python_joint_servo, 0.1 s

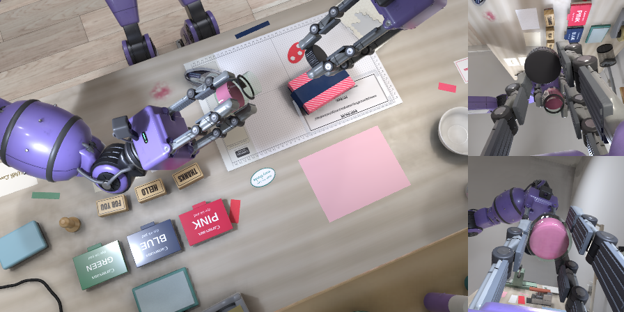R joints 104 70 -74 94 46 59 -131, 650 1 1079, 1 84 55, 100 -1 0, 38. L joints 124 82 -56 82 -47 88 139, 644 153 1093, 1 -69 -72, 99 12 -10, 37. Torso joints 247. Camera 880 -83 1651, -24 10 -97, 38 93 0
right.servo_j([1.824, 1.227, -1.298, 1.638, 0.811, 1.037, -2.293])
right.gripper.move(0.038)
left.servo_j([2.172, 1.430, -0.978, 1.426, -0.813, 1.535, 2.422])
left.gripper.move(0.037)
torso.move(0.247)

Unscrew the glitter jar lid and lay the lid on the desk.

right.servo_j([1.809, 1.240, -1.304, 1.671, 0.798, 1.015, -2.312])
right.gripper.move(0.026)
left.servo_j([2.145, 1.500, -1.016, 1.476, -0.876, 1.585, 2.360])
left.gripper.move(0.028)
